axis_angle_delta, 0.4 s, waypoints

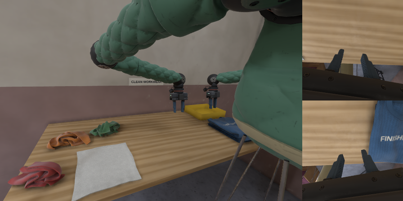R 664 -418 221, -20 -1 -98, 18 -98 -3, 44. L 663 -98 220, -20 0 -98, -18 -98 4, 44. Base. Camera -40 439 531, 87 -40 -28, -40 -91 7

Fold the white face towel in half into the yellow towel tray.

right position: -4.3 15.0 -0.3; rotation: 0.20 -0.19 0.96 14.6
left position: -4.2 14.5 -0.2; rotation: -0.17 -0.21 -0.96 14.3
base: 0.0 0.0 0.0
